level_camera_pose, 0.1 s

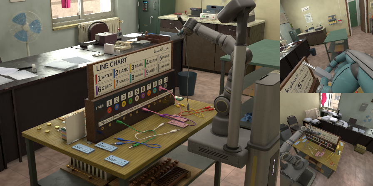R 228 388 2179, -58 50 64, 74 -1 67, 2, tips 14 29 89, 16 49 91, 6 38 53. Base. Camera 942, 0 32 95, 100 1 0
R557597795442550564574499567002t500500500i500500500m500500500 B500500500

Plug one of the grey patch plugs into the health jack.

R558597796442550564574500567000t505524484i506475478 B501456500
